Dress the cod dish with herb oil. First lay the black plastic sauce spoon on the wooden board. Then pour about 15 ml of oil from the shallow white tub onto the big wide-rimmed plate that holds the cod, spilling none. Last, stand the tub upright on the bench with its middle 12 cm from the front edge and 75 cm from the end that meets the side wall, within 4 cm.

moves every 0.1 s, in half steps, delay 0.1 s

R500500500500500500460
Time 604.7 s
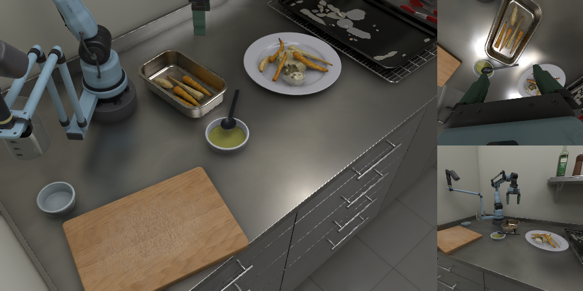C550 R490673495500600500507500600094

R503508497498492501460
R508522491497480503460
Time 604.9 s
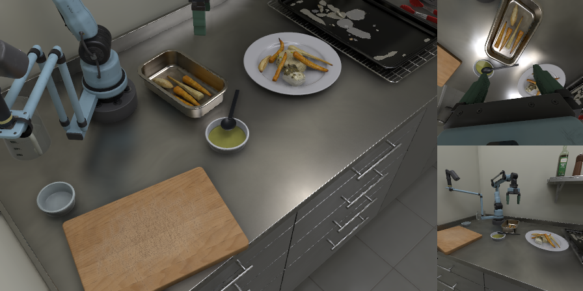C550 R490673495500600500505500600094

R513534484498470504500
R516540481498464504500
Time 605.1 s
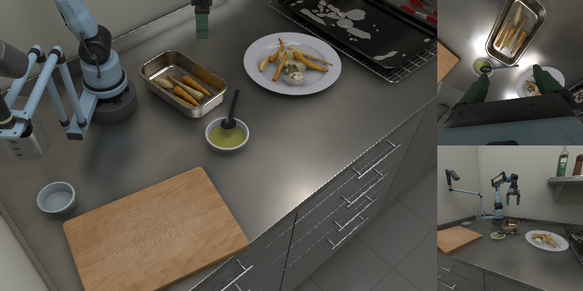C550 R491677494499600499495501600081

R517542480495462504460
R517542480495462504460
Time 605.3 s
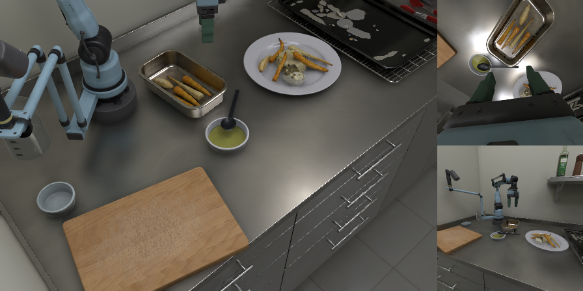C550 R493681492497600497481502598053

R516542481495462504473
R516542481495462504500
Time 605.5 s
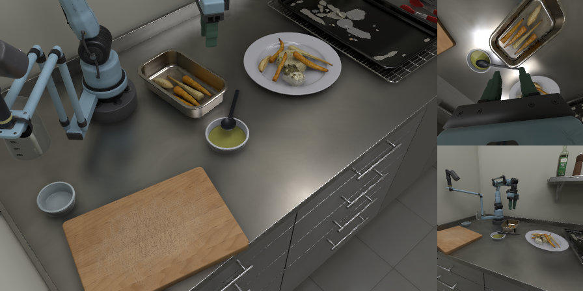C550 R494685490496600496468503595025

R517542480495460504500
R517540480497460505500
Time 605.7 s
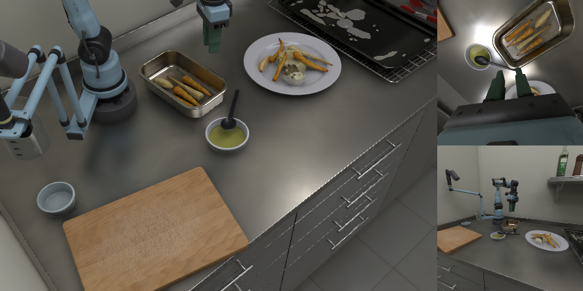C550 R496690487495600493454504589026

R517540480497462505500
R517542480495462504500
